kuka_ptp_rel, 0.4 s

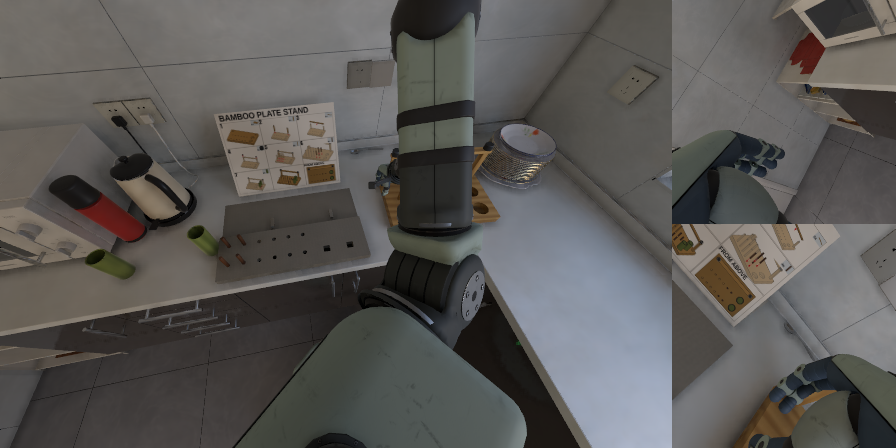R joints 145 25 -57 129 -27 24 -16, 318 -516 968, 0 -1 -100, 76 -65 0, 29, tips 13 18 104, 20 60 105, 5 61 105, -9 34 56. L joints 157 -8 -58 120 -31 -10 6, 411 456 1154, 0 0 -100, -82 -58 -1, 81, tips 13 10 103, 18 -89 104, 3 -89 105, -11 -90 102. Torso joints 781. Base. Head -48 56. Camera 101 -53 1501, 37 -41 -83, -74 -67 0

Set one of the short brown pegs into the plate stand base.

R: PTP_REL {A1 -4.15, A2 -9.35, A3 14.12, A4 0.84, A5 4.29, A6 1.47, A7 5.66}
R: GRIP(30.3)
R: SET_thumb({thumb_x 0.2, thumb_y 0.9, thumb_z -0.3})
L: PTP_REL {A1 0.02, A2 0.04, A3 -0.04, A4 0.02, A5 -0.01, A6 0.02, A7 -0.06}
